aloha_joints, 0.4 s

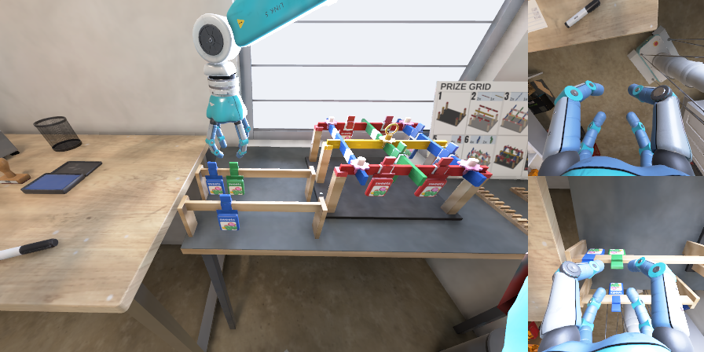R joints 80 38 -95 72 -84 66 35, 533 -190 913, -1 1 -100, -98 -22 1, 48, tips 0 -31 123, 31 0 124, 0 31 123, -31 0 124. L joints 84 78 -78 126 -82 81 -22, 367 283 1082, 0 0 -100, 6 -100 0, 48, tips 0 31 123, 31 0 123, 0 -31 123, -31 0 123. Torso joints 536. Base. Head -32 38. Camera 150 -45 1143, 67 -42 -62, -53 -85 0
[1.462, 1.365, -1.359, 2.201, -1.425, 1.421, -0.378, 0.38, 0.000, 0.031, 0.123, 0.031, 0.000, 0.123, 0.000, -0.031, 0.123, -0.031, 0.000, 0.123, 1.403, 0.661, -1.654, 1.252, -1.462, 1.150, 0.619, 0.38, 0.000, -0.031, 0.123, 0.031, 0.000, 0.124, 0.000, 0.031, 0.123, -0.031, 0.000, 0.124, 0.536, 0.000, 0.000, 0.000, -0.557, 0.663]

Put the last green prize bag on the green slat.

[1.462, 1.365, -1.359, 2.201, -1.425, 1.422, -0.378, 0.38, 0.000, 0.031, 0.123, 0.031, 0.000, 0.124, 0.000, -0.031, 0.123, -0.031, 0.000, 0.123, 1.395, 0.651, -1.657, 1.239, -1.469, 1.141, 0.615, 0.38, 0.000, -0.031, 0.123, 0.031, 0.000, 0.123, 0.000, 0.031, 0.123, -0.031, 0.000, 0.123, 0.536, 0.000, 0.000, 0.000, -0.557, 0.663]
